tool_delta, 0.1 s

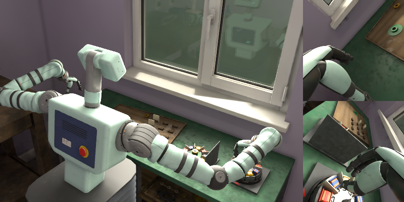R 410 891 1087, -5 100 7, -60 -9 80, 16, tips 13 26 104, 20 54 106, 5 54 105. L -429 812 1550, 0 100 0, -58 0 -82, 81, tips 13 10 103, 18 -89 104, 3 -90 105. Base. Camera 1782, 1 49 87, 100 -1 0

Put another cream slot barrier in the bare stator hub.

R499503459500500500502t500499500i500501500m500501500 L500500500500500500500 B500500500
